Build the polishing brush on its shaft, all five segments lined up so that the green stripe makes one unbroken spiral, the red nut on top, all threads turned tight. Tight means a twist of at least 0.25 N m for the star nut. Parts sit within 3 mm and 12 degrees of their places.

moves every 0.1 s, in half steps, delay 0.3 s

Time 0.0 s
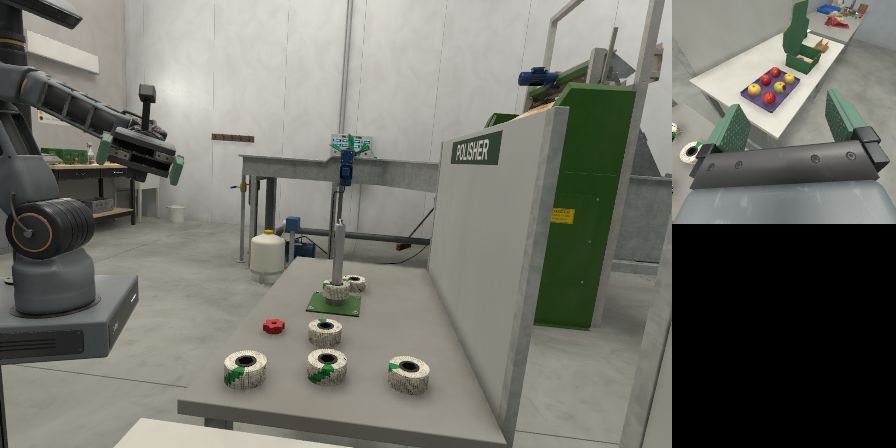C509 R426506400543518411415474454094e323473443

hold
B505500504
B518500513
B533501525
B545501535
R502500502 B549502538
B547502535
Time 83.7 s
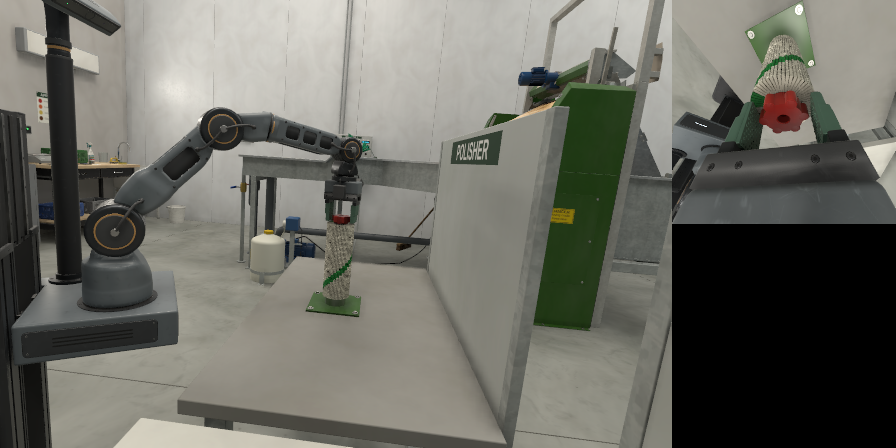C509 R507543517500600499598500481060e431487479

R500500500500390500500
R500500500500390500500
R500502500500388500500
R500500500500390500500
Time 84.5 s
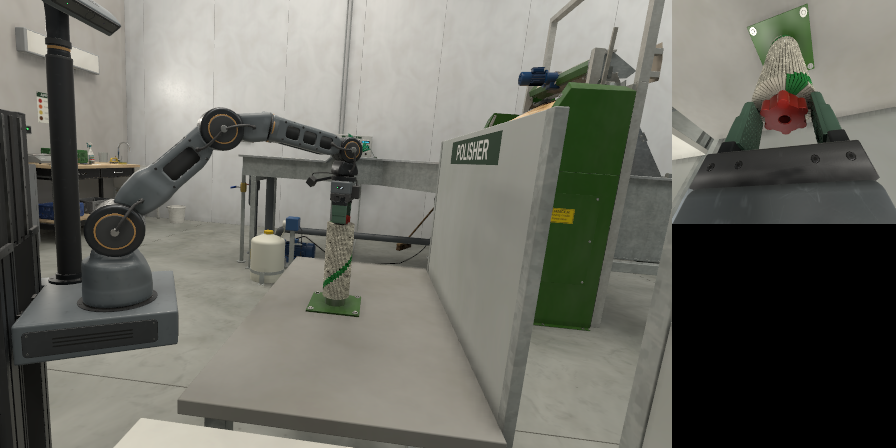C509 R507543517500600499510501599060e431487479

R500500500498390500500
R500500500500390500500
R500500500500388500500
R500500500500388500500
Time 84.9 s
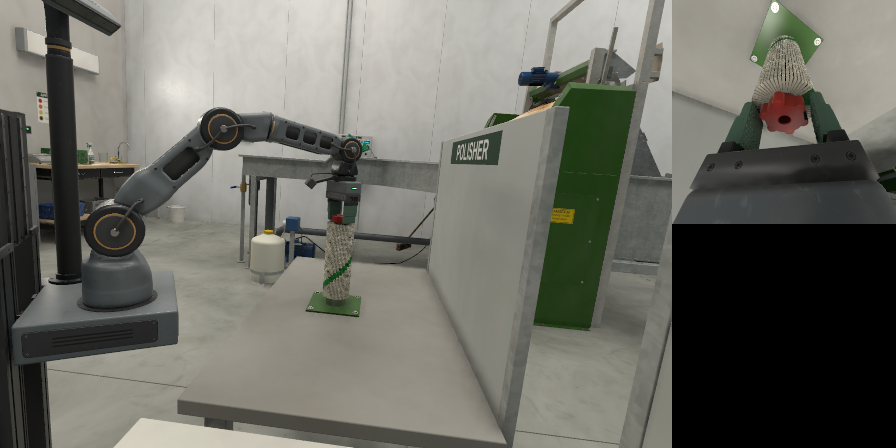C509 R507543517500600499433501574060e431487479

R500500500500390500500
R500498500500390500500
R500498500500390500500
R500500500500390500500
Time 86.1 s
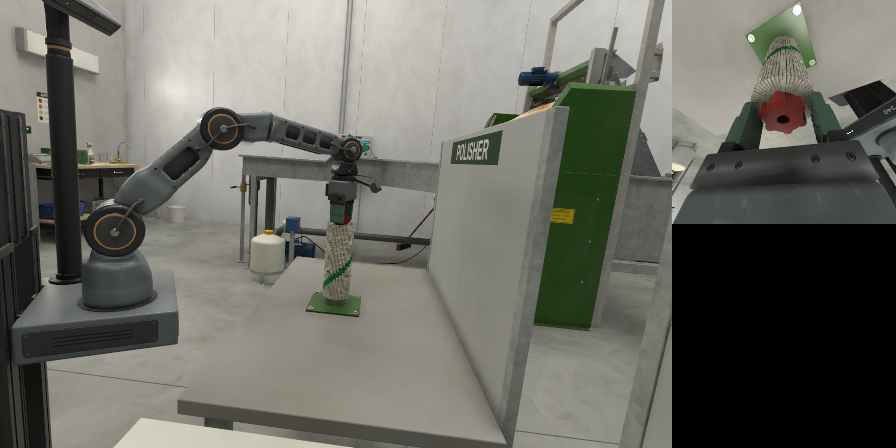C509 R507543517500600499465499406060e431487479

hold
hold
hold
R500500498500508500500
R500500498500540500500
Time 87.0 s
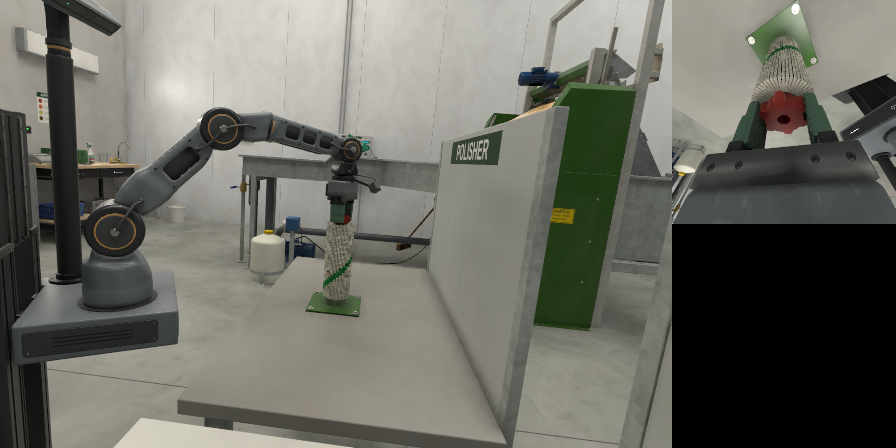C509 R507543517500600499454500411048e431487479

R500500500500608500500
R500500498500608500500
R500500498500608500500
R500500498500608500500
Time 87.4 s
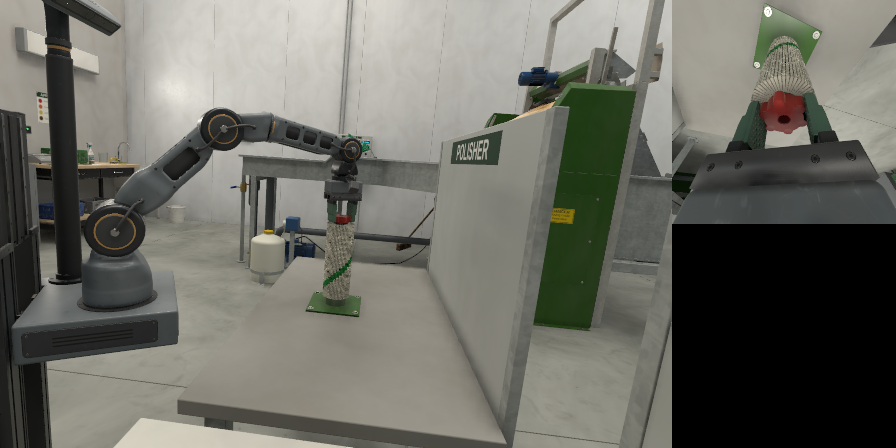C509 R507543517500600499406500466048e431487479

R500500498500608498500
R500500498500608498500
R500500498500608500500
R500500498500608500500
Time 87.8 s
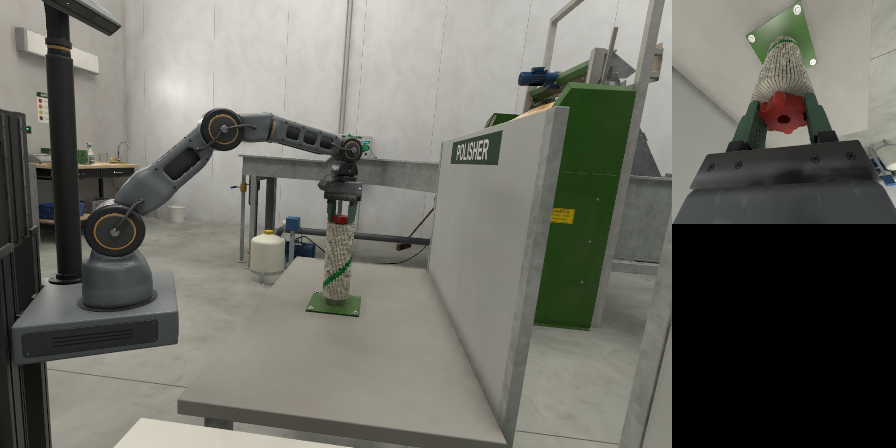C509 R507543517500600499411500545048e431487479

R500500498500608500500
R500500498500608500500
R500500498500608500500
R500500498500608500500
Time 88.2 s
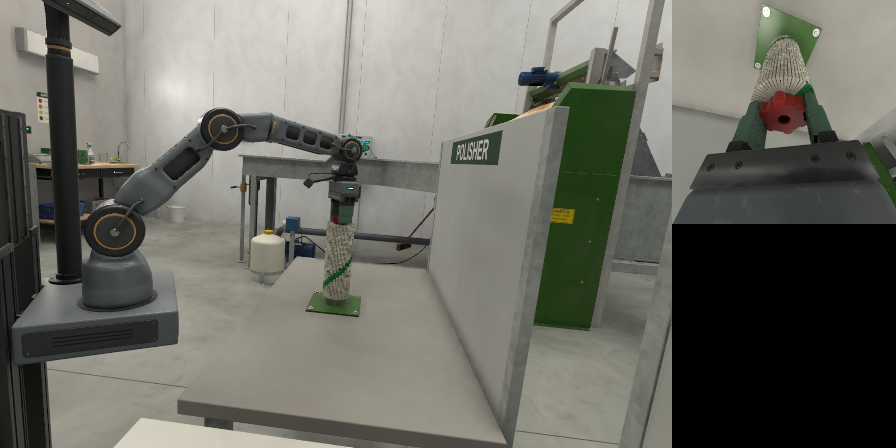C509 R507543517500600499471501596048e431487479

R500500498500608500500
R500500498500608500500
R500500498500604500500
R500500498500592500500
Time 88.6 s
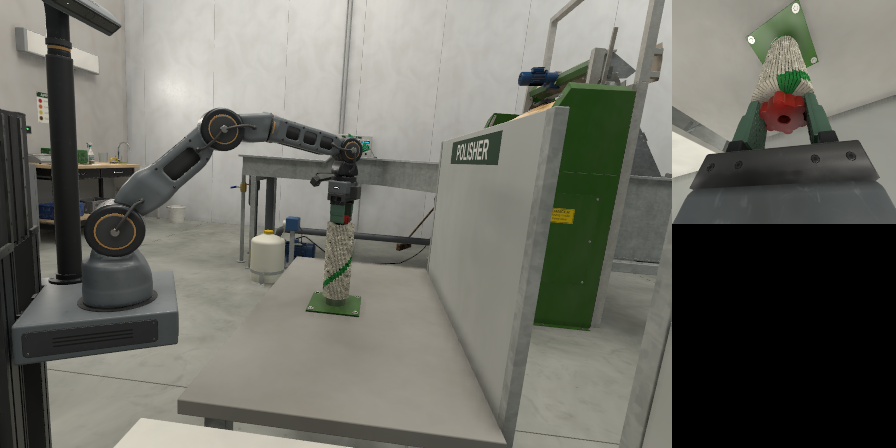C509 R507543517500600499550501587048e431487479

R500500498500576500500
R500500498500566500500
R500500498500560500500
R500500498500552500500
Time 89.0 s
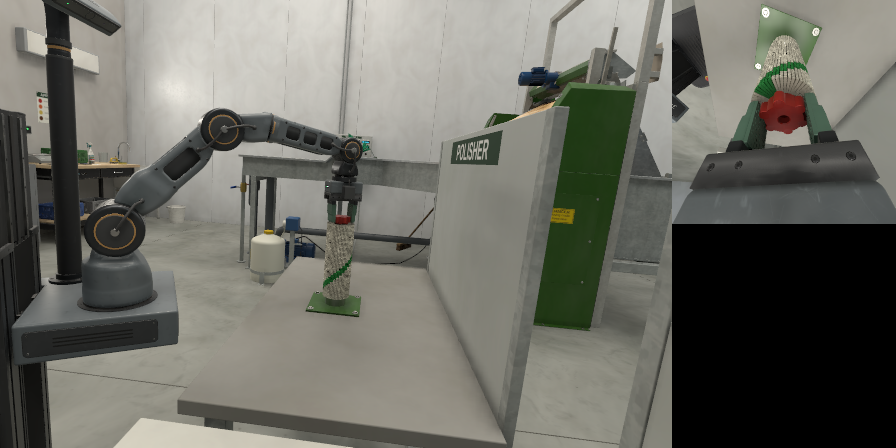C509 R507543517499600499596501529048e431487479

R500500498500546500500
R500500498500532500500
hold
R500500500500512500500
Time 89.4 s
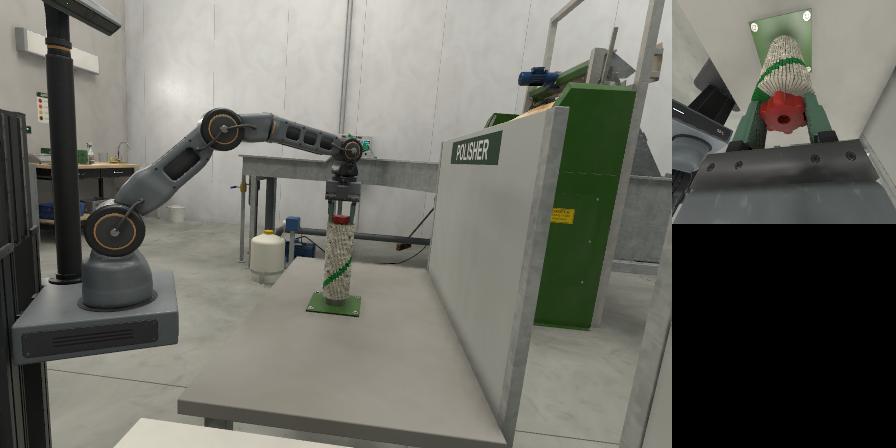C509 R507543517500600500599500488048e431487479

hold
R500500500500510500511
hold
hold
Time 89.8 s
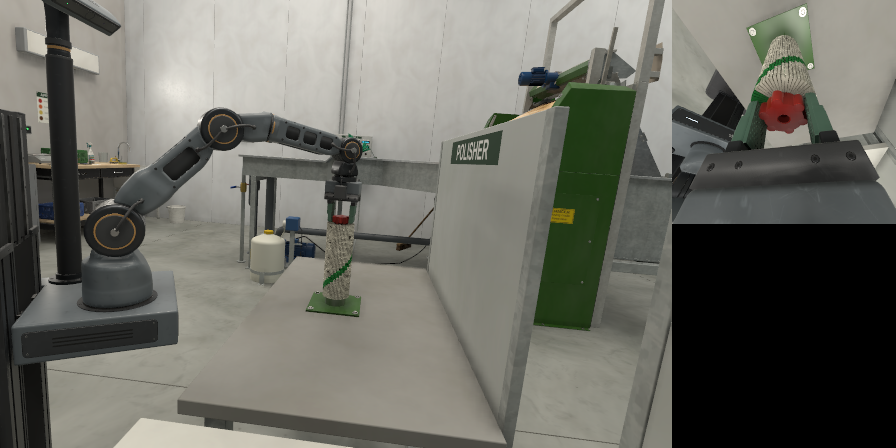C509 R507543517500600500598500479049e431487479

hold
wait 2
R500496500500504500534
R500476500
R498452498
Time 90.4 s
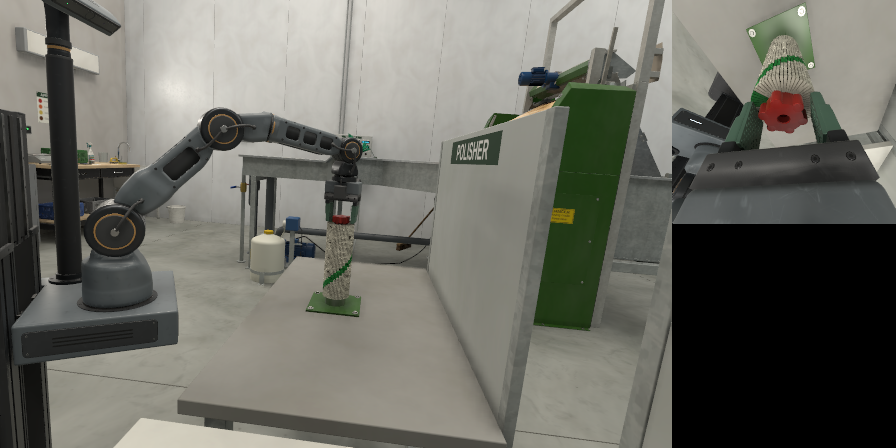C509 R507543517500600500597500475060e431487479

R484432493
R465424483
R451426478
R447436474
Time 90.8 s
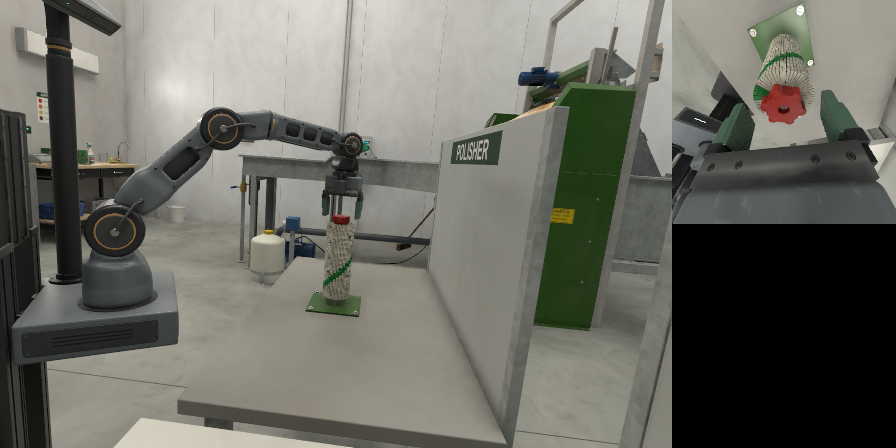C509 R507538517500600500596500474087e431486478

R455452480
R469468485
R486486495
R496496498
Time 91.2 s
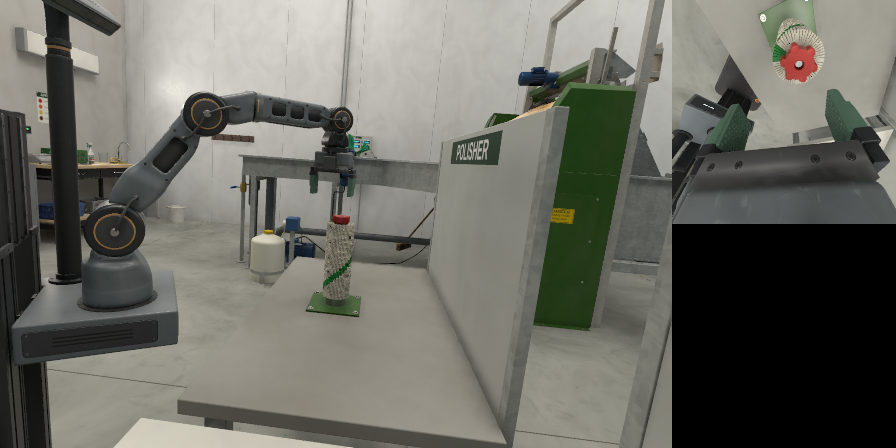C509 R497522512500600500596500474094e422478474

hold
hold
hold
hold
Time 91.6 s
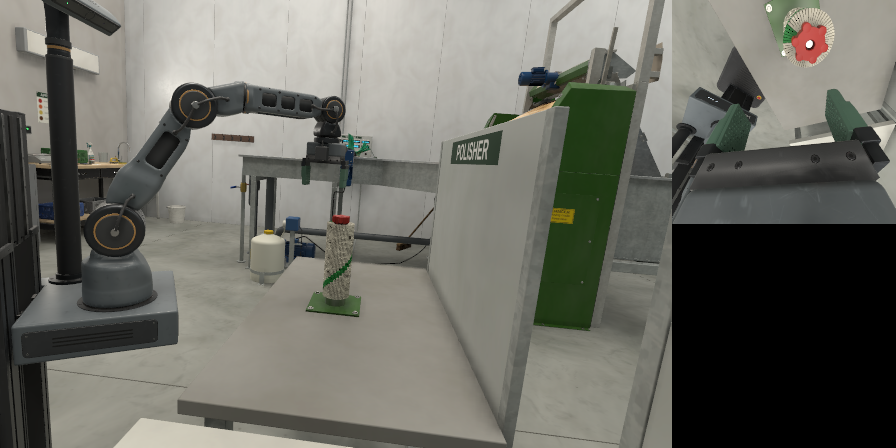C509 R493518510500600500596500474094e418476472

hold
hold
hold
hold
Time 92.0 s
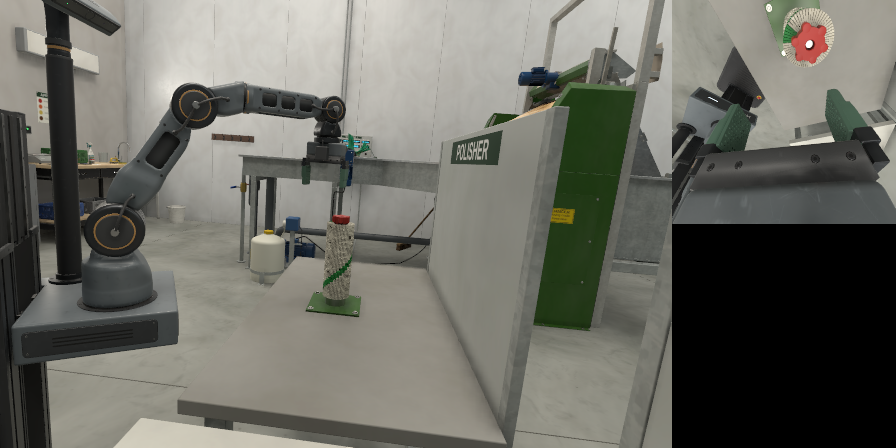C509 R493518510500600500596500474094e418476472

hold
hold
hold
hold
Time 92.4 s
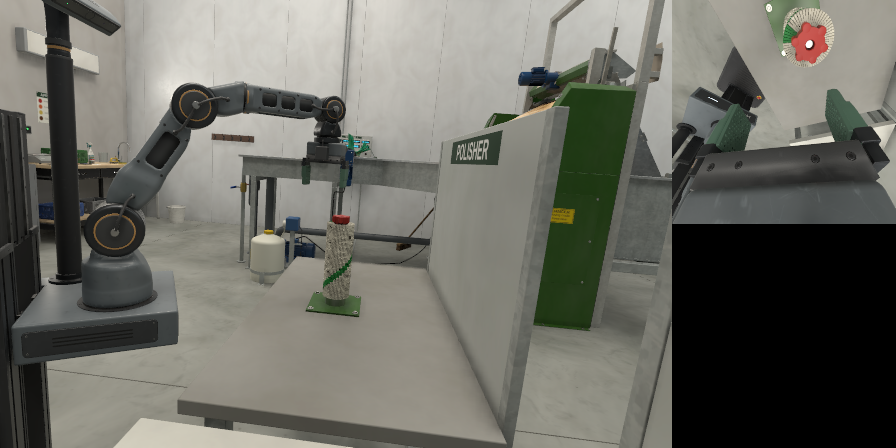C509 R493518510500600500596500474094e418476472

done
